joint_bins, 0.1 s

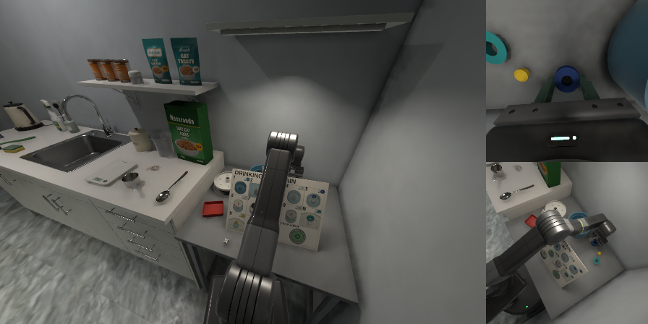R joints 17 68 45 0 67 -1, 706 -262 32, -1 0 -100, 28 96 0, 49. Torso joints 460. Base. Camera -78 3 720, 82 4 -57, 5 -100 0

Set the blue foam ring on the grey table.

128 128 128 128 128 128 112 128 128 128 128
